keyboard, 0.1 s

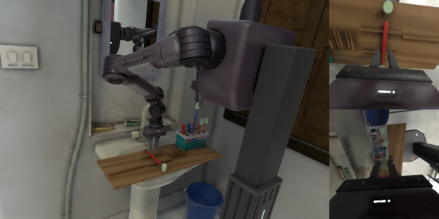R 227 334 1180, 0 100 0, 56 0 -83, 22. L 3 547 1009, 0 100 0, -83 0 -56, 23. Base. Camera 623, 4 31 95, 99 -11 0

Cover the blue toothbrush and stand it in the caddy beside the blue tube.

R> f3 x22 L> d1 f5 s1
